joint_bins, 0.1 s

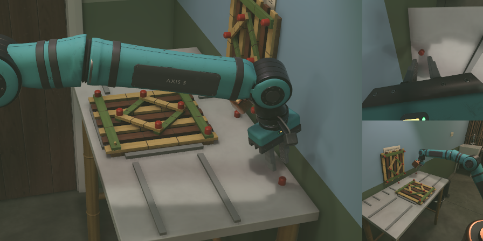R joints 31 35 63 7 68 -118, 921 -481 68, 26 -2 -96, -96 7 -26, 26. Camera 55 -1249 853, 52 68 -52, 81 -59 4

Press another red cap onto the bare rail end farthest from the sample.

128 128 128 128 128 128 60
